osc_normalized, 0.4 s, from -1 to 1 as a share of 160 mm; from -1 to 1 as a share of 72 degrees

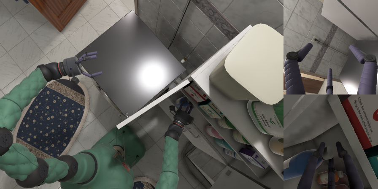R 737 20 1083, 94 34 -9, 8 3 100, 36. L 476 449 1305, 90 -43 -7, -40 -76 -50, 102. Camera 470 139 2086, 7 8 -99, 76 -65 0

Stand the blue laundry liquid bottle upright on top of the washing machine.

[-0.509, 0.014, 0.128, 0.004, -0.002, 0.006, 0.99, -0.004, -0.002, 0.002, 0.525, -0.250, -0.036, -1.00]
